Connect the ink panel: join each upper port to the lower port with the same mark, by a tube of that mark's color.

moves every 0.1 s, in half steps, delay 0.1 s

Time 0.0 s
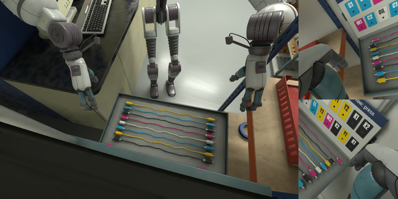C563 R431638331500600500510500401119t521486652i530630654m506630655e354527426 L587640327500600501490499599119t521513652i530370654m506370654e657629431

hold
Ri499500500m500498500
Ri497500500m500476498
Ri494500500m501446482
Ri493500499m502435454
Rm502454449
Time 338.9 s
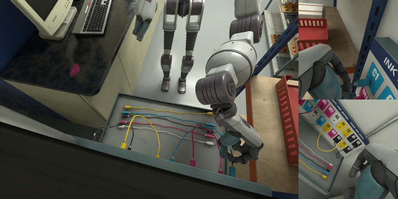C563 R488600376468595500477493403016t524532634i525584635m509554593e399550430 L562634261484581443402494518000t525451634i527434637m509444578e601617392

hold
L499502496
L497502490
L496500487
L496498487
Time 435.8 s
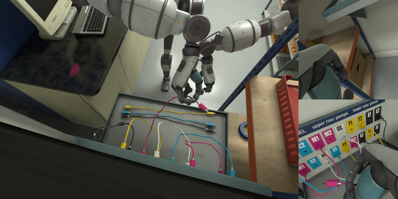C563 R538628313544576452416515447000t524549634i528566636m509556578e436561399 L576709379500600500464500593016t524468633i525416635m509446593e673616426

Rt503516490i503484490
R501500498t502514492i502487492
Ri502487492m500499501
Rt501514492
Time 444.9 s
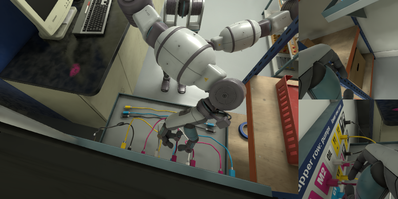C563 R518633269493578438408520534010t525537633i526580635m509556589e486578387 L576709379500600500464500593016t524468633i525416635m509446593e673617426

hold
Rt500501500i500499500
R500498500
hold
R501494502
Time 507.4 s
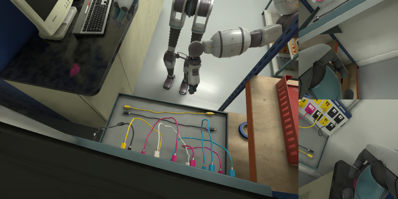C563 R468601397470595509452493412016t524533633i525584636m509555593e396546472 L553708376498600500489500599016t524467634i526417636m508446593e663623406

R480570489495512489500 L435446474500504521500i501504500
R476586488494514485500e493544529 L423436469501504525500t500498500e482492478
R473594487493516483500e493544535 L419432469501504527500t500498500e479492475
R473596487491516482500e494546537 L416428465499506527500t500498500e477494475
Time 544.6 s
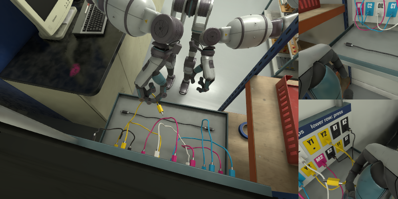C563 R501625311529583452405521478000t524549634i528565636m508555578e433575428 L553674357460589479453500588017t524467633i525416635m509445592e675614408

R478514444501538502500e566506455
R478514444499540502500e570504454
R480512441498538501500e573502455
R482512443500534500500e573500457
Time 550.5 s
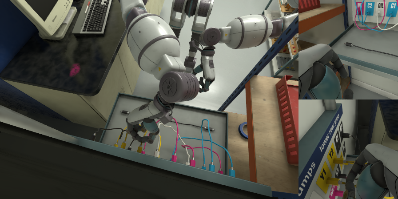C563 R489633276500584446408520532000t524549634i528565636m508555578e478574404 L553674357460589479453500588017t524467633i525416635m509445592e675614408

R499502498t500490499i499512498m500498510
Rt500483500i498518500m500500507
Rt499482502i497519502m500501508
Ri498509501
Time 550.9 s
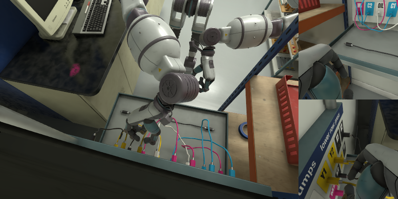C563 R489633276500584446408520532009t525537633i527579635m508554588e479574404 L553674357460589479453500588017t524467633i525416635m509445592e675614408

Rt500497500m500500504
Rt500501500
Li500502500
R501498502 Lt500496500i501505500
R501492504
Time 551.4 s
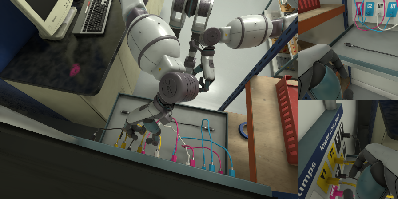C563 R489633276500584446408520532017t524532633i525585635m508554593e479574404 L553674357460589479453500588016t524467633i526417635m509445592e675614408

R502482508 Lt500496500i500505500
R506474515 Li500503500
R508466529502498501500 Lt500498500
R508462545504494501500 Lt500498500
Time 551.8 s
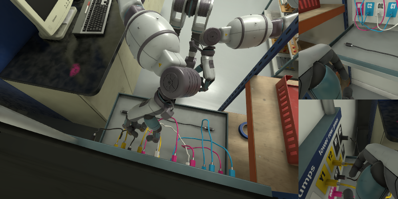C563 R489629278500584446407520532017t524532633i525585635m508554593e476573405 L553674357460589479453500588008t524463633i526423635m509445592e675614408

R504464567507484504500e415496530 Lt500499499i500503499
R499474587510476508500e397496541 Lt500501500i500499500
R495486601515470508500e394500550 Lt500499500i500499500
R492494608517468508500e399500555 L498500501
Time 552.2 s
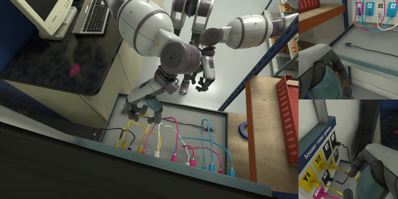C563 R490622293502587450403514521017t524532633i525585635m508554593e460573411 L553674357460589479453500588007t524462633i526423635m509445592e675614408

R493496610519466507500e404496558 L487500497498502501500t500499500
R493498610519466507500e412492557 L472500495499504502500
R493502610519466509500e418490558 L445502495498508507500
R489502609519466509500e425488558 L419502491496512509500
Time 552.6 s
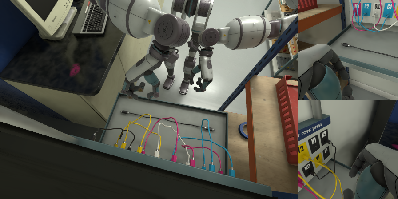C563 R489621317507592461400507499017t524532633i525585635m508554593e439572422 L549674357458588479455500589007t524461633i526423635m509445592e674615407

R481508605519466509500e426488562 L402504490497516511500
R472518601519468507500e427490566 L393502488497518511500
R463528597517470508500e428490572 L391504489495518514500
R455534593517470508500e432490577 L391502489495518514500
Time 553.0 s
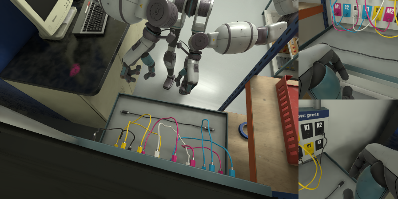C563 R484624339507596473403501476017t524532633i525585635m508554593e424570435 L528675355449584483466499594007t524461633i526423635m509445592e662621404

R451534592517470508500e434490583 L391502489495518514500
R451536594517468508500e438490584 L391500489495516514500
R451538594517468508500e441490587 L392504491495516514500e431522484
R453536594515470508500e445488588 L391502489495518514500e431516484
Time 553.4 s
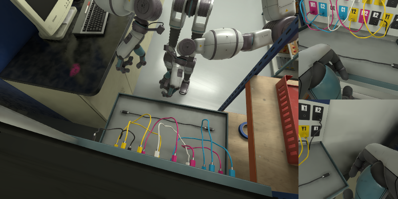C563 R474631359505599485411498455017t524532633i525585635m508554593e410568451 L505675352440579487478499597007t524461633i526423635m509445592e648627400

R453534592515470508500e450486590 L394502484495518514500e430514486
R455536591515470508500e455486591 L398504483497516513500e430512486
R456534589514472506500e460486590 L411508471497512511500e434506485
R458530582514474506500e467486584 L426506456498510509500e439500482
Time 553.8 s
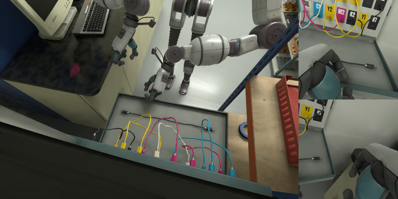C563 R464639378501600495423498436017t524532633i525585635m508554593e399566470 L483676349432573493490500599007t524461633i526423635m509445592e632630397

R470524562512480505500e476488565 L446508438e447492479
R480518541507488502500 L460510424e452488476
R491508519504494501500 L469512419e454486477
L473512424e457486479
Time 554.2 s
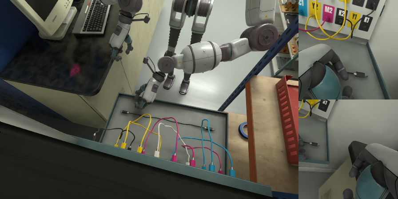C563 R458643390498600502431499427017t524532633i525585635m508554593e394563484 L472677336430571495493500600007t524461633i526423635m509445592e620629392

R500500500 L480508441e467488484
L487504462e478492489
L495502483e491496496
L500500494498500501500
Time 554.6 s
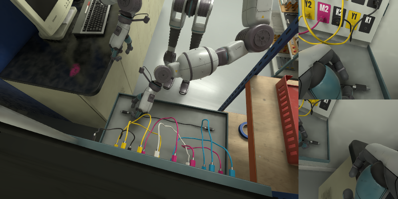C563 R458644391498600503432500427017t524532633i525585635m508554593e394563485 L468679325430571495493500600007t524461633i526423635m509445592e613626388

hold
L502502499
hold
hold
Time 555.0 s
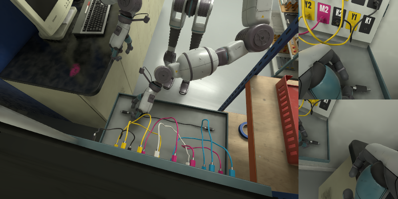C563 R458644391498600503432500427017t524532633i525585635m508554593e394563485 L468679325429571495493500600007t524461633i526423635m509445592e613626388

L494508493500498500500
L489518489
L486528487500498500500
L489532489500498500500
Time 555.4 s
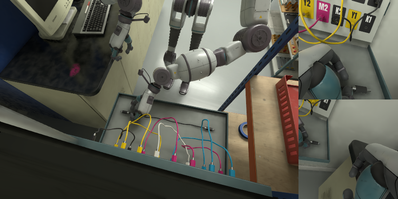C563 R458643391498600503432500427017t524532633i525585635m508554593e394563485 L466681323430571494492500600007t524461633i526423635m509445592e611627389

L494528493
L498518499
hold
L500510500t499500501m499500501
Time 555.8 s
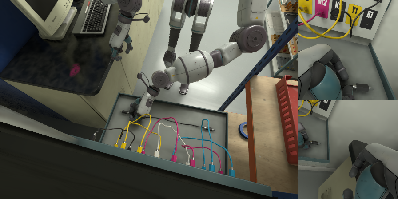C563 R458643391498600502432500427017t524532633i525585635m508554593e394563485 L465685322429571494492500600006t525460632i526423635m509445592e607628390

hold
Lt498501501
Lt498500501i500502500m500500501
Lt499497501i501505500
hold
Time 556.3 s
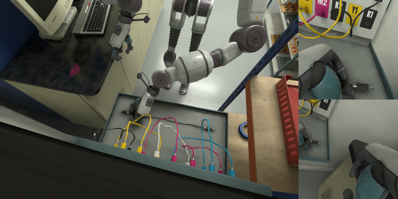C563 R458644391498600503432500427017t524532633i525585635m508554593e394563485 L465685322430571494492500600005t525460633i526424635m508446592e607628390

Lt498497500i500505500
Lt498497500i500505500
Li500505500
Lt498497500i500505500
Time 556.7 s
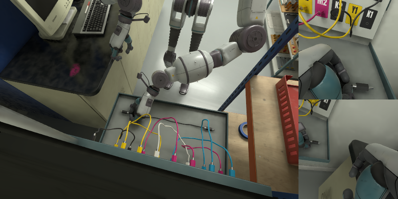C563 R458644391498600502432500427017t524532633i525585635m508554593e394563485 L465685322430571494492500600000t526456633i527430635m508446592e607628390

Lt498497501i500505500
Lt499496500i501505499
Li501505499
Lt498496500
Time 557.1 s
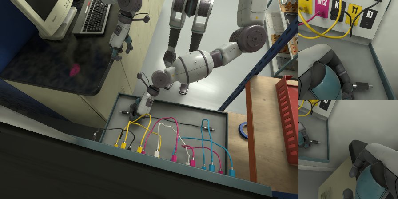C563 R458643391498600502432500427017t524532633i525585635m508554593e394563485 L465685322430571494492500600000t526454633i528434636m508446592e607628390

Lt498500500i500501499
Lt500490495i502510493m500500498
Lt501481489i504519487m500500496
Lt503474484i506525481
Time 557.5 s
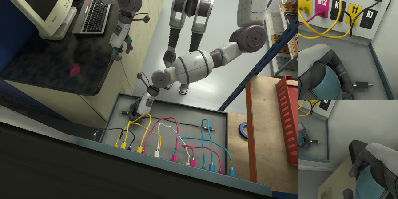C563 R458643391498600502432500427017t524532633i525585635m508554593e394563485 L465685322430571494492500600000t526453633i528435636m508445591e607628390

Lm500500496
Lm500500496
Lm500500496
Lm501500496
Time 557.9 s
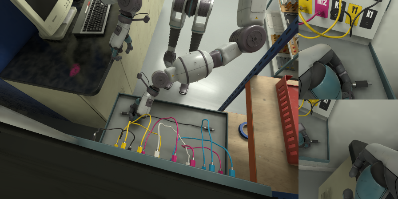C563 R458643391498600502432500427017t524532633i525585635m508554593e394563485 L465685322430571494492500600000t526452632i528436636m508445586e607628390

L501506498m501500496
L501496498m500500496e503494495
L502484499m500500496e506490490
L500470500m500499497e509488487
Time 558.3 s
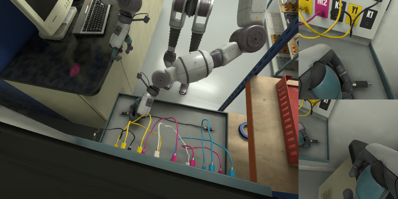C563 R458644391498600503432500427017t524532633i525585635m508554593e394563485 L465685322430571494492500600000t526452633i528435636m509445581e607628390

L500466500t502478486i505522483m500499498e508488490
L501478502t501481489i504519486m500499497e504492493
L500490500t501485492i504516489m500499497
Lt500488494i503513491
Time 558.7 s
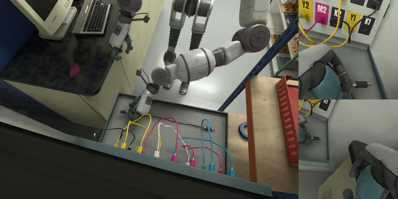C563 R458643391498600502432500427017t524532633i525585635m508554593e394563485 L465679322430571494491500600000t526452633i528435636m509444577e609626388

Lm500500501
hold
hold
hold
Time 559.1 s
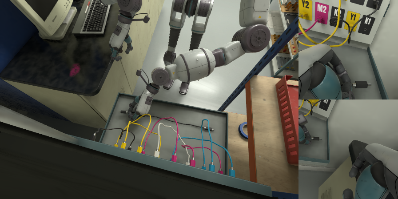C563 R458643391498600502432500427017t524532633i525585635m508554593e394563485 L465679322430571494492500600000t526452633i528435636m509444577e609626388

Lm500500501
hold
hold
hold
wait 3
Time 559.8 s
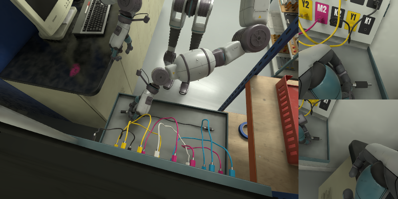C563 R458643391498600502432500427017t524532633i525585635m508554593e394563485 L465679322430571494492500600000t526452633i528435636m509444578e609626388

hold
hold
hold
R500500500
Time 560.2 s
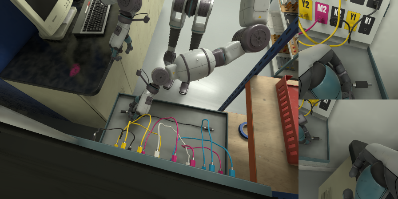C563 R458643391498600502432500427017t524532633i525585635m508554593e394563485 L465679322430571494492500600000t526452633i528435636m509444578e609626388

L504498505501498502500
L511496516503494503500
L518490528508488506500
L523484537513480511500
L518476536516474514500t500486493i503514490e514526529
